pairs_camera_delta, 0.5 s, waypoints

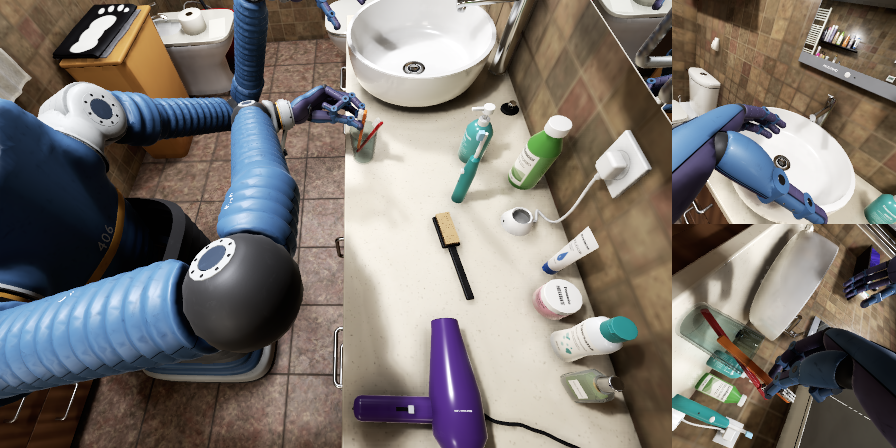R 50 -231 736, 94 33 -8, 34 -88 34, 8, tips 14 30 144, 23 53 141, 6 52 142, -9 36 57. L 36 -519 788, 82 57 10, -51 79 -33, 116, tips 15 27 139, 23 -111 142, 6 -111 142, -11 -111 137. Camera 678, -8 -48 -87

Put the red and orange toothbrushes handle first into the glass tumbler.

R: position x=+1 y=+14 z=+24 rotation rx=-0.1 ry=+0.0 rz=+0.0 grip=-8 thumb thumb_x=+1 thumb_y=+10 thumb_z=+0 index index_x=-1 index_y=-3 index_z=-1 middle middle_x=+1 middle_y=-5 middle_z=-2 ring ring_x=+0 ring_y=+0 ring_z=+0 | L: position x=-1 y=+0 z=+0 rotation rx=-0.1 ry=+0.0 rz=+0.0
